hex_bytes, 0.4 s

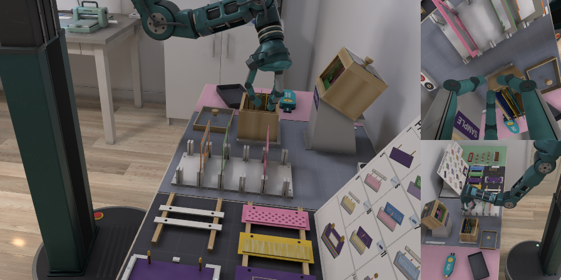R 157 379 893, 0 100 0, -35 0 94, 26, tips 0 -21 153, 18 11 153, -19 11 153. Base. Camera 535, 1 49 87, 100 -3 0

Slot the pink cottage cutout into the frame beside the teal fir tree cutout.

98E47C8477F88017F2D28800800800800800800800800800800800800
